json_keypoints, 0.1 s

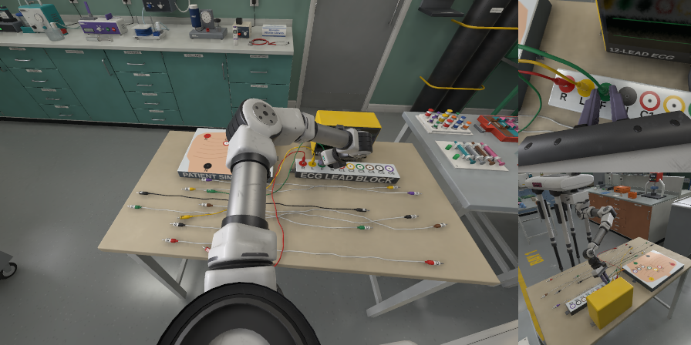R 771 -398 887, 56 4 -83, 9 -100 2, 17. Base. Camera 247 -17 1469, 66 -15 -74, -22 -98 0
{"arm": {"points": [703.8, -402.9, 986.1, 768.9, -379.8, 886.3, 772.3, -416.8, 886.9]}, "base": [0.0, 0.0, 0.000]}

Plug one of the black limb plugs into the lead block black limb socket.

{"arm": {"points": [700.6, -403.3, 989.1, 765.4, -375.6, 889.2, 769.6, -421.6, 889.9]}, "base": [0.0, -0.1, 0.000]}
